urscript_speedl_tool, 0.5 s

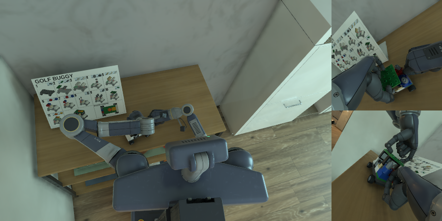R 14 1242 564, -53 84 -9, -83 -54 -14, 0, tips 17 39 105, 20 51 107, 7 44 67, -10 42 60, -22 40 55. L -43 1156 528, 1 100 -2, 50 -2 -87, 31, tips 15 -15 107, 16 -77 107, 6 -45 63, -10 -42 56, -22 -42 51. Base. Camera 1268, 8 88 47, 100 -9 0

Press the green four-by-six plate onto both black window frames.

speedl(in_tool([0.001, -0.001, -0.003, 0.00, 0.00, 0.00]), a=5) # right
rq_move(255) # right
set_thumb([0.000, 0.000, 0.000]) # right
set_index([0.000, 0.000, 0.000]) # right
set_middle([0.000, 0.000, 0.000]) # right
set_ring([0.000, 0.000, 0.000]) # right
set_little([0.000, 0.000, 0.000]) # right
speedl(in_tool([0.002, 0.001, 0.015, 0.00, 0.00, 0.00]), a=5) # left
rq_move(214) # left
set_thumb([0.000, 0.000, 0.000]) # left
set_index([0.000, 0.000, 0.000]) # left
set_middle([0.000, 0.000, 0.000]) # left
set_ring([0.000, 0.000, 0.000]) # left
set_little([0.000, 0.000, 0.000]) # left
set_base([0.000, 0.000, 0.000])
